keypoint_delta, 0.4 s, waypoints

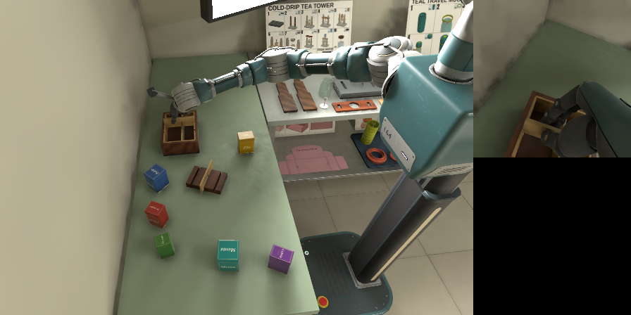R -237 705 832, -33 94 1, -3 -3 100, 0, tips 15 39 124, 24 53 126, 6 55 125, -10 43 56, -22 42 51. Base. Camera 787, 0 74 67, 100 0 0

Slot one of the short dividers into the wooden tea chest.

R500511500501500504501500495t502513496i497494498m499495498r500500500l500500500 B500500500
